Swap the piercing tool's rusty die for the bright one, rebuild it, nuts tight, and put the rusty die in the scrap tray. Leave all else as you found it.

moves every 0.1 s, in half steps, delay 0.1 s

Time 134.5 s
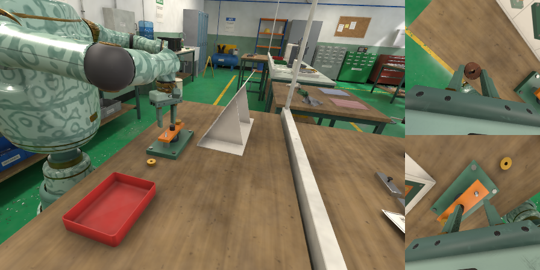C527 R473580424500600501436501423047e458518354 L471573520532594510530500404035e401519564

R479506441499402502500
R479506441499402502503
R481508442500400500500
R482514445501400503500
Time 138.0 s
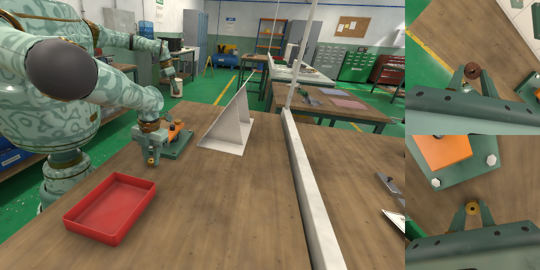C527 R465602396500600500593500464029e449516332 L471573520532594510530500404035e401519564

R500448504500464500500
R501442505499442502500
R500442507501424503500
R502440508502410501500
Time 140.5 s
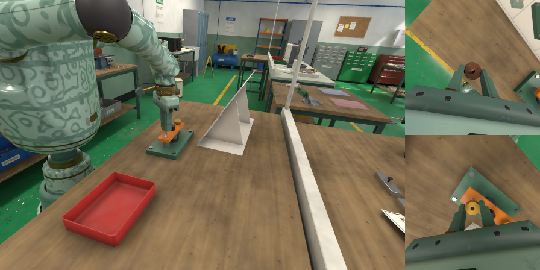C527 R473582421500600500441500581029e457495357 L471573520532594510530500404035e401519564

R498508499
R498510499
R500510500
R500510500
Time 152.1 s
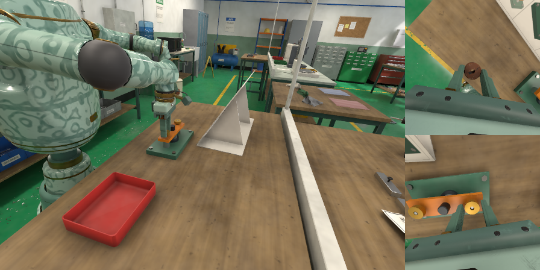C527 R473587420500600500498500400037e457516351 L471573520532594510530500404035e401519564

R499498502500380500500
R499498502500380500500
R498500499499378502500
R499498497501382503500
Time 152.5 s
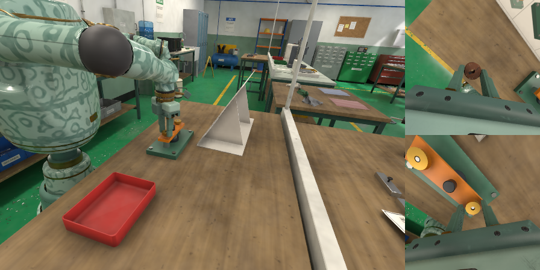C527 R473587421500600500578500437037e458510353 L471573520532594510530500404035e401519564

R500498500502380501500
R500498500502380501500
R498498499500382500500
R500498500500382500500
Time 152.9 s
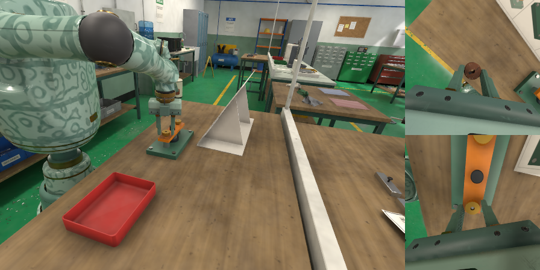C527 R473587420500600500598500521037e458505354 L471573520532594510530500404035e401519564

R500500500499380502500
R498500499501380503500
R500498500502382501500
R498498499500380500500
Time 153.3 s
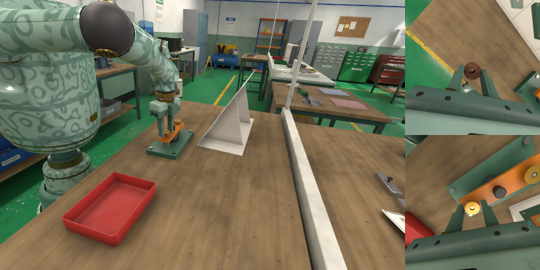C527 R473587421500600500545500590037e458501356 L471573520532594510530500404035e401519564

R497498501500380500500
R500500500499388502500
R500498500499428502500
R500498500500482500482
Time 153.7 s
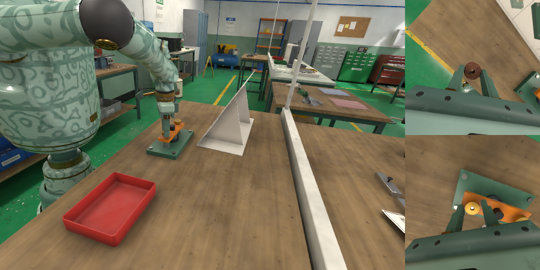C527 R473587420500600500460500592037e458498358 L471573520532594510530500404035e401519564

R498500499500546500500
R498500499500596500500
R498500499500618500500
R498500499501622498500
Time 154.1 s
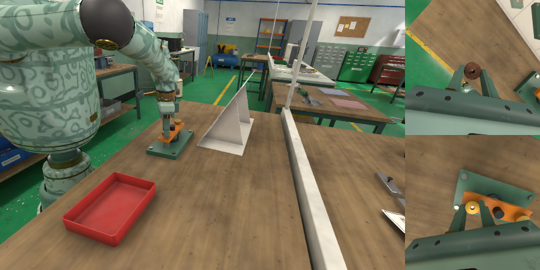C527 R473587420500600500483500599028e458499357 L471573520532594510530500404035e401519564

R497500501499622497500
R497500501498620499500
R497500501500618500500
R497500501500620500500
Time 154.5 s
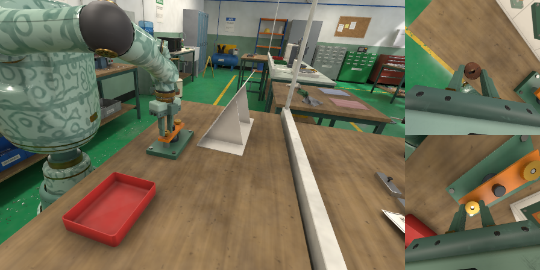C527 R473587420500600500567500575028e458502356 L471573520532594510530500404035e401519564

R497500501500620500500
R497500501501620498500
R497500501501618498500
R499500502500620500500
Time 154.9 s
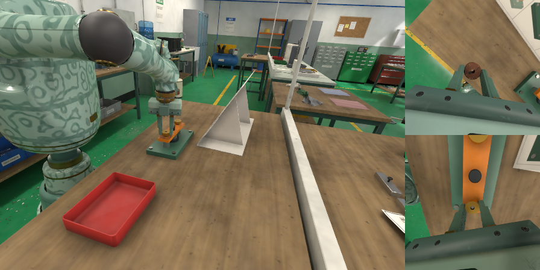C527 R473587420500600500600500494028e458506354 L471573520532594510530500404035e401519564

R499500502498620499500
R499500502499618497500
R500502500499622497500
R500502500499620497500
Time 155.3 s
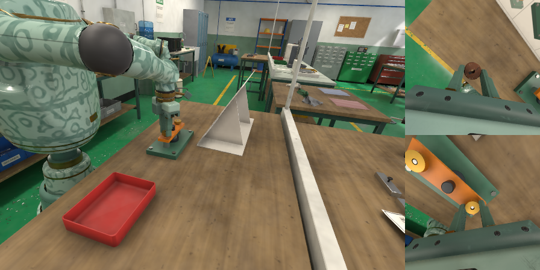C527 R473587420500600500558500418028e458511352 L471573520532594510530500404035e401519564

R498502499498620499500
R498502499498622499500
R498502499498620499500
R498502499498620499500
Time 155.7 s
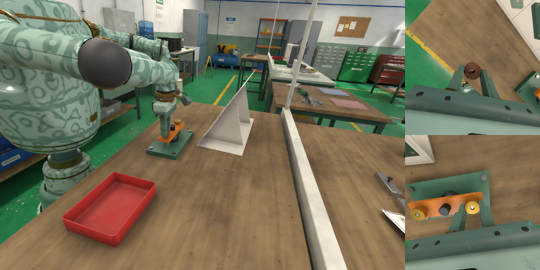C527 R473587421500600500472500404028e457517351 L471573520532594510530500404035e401519564

R498502499498622499500
R498502499498620499500
R498502499500620500500
R498502499500612500500e491540499
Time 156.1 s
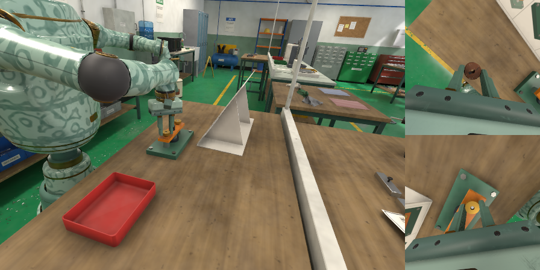C527 R473587421500600500408500462028e456523350 L471573520532594510530500404035e401519564

R497502498500570500500
R497502498500520500510
R497502498500456500509
R498500499500404500500
